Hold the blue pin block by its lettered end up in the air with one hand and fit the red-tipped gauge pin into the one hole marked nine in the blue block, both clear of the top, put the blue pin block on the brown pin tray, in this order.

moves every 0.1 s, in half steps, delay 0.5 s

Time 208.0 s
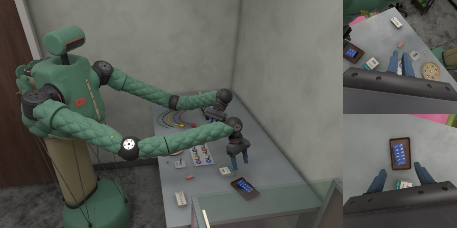C531 R584718479521593471420500440069e447677470 L545691515456571445422500563010e500707635

hold
hold
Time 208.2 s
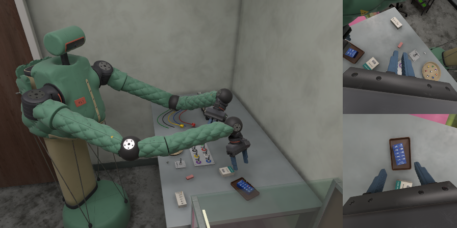C531 R584718479521593471420500440069e447677470 L545691515456571445422500563010e500707635

done
